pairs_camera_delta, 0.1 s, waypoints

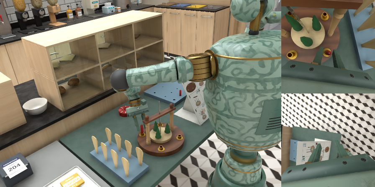R 662 -281 1474, 6 61 79, 92 27 -28, 46. L 7 182 1292, 25 97 0, -92 24 -30, 30. Base. Camera 853, -7 -88 -48

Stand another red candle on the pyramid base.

R: position x=+0 y=+0 z=+1 rotation rx=-0.2 ry=+0.2 rz=+0.2 | L: position x=-1 y=-4 z=-1 rotation rx=-0.5 ry=-0.4 rz=-0.4 | base forward=+0 left=+0 turn_left=-0.1
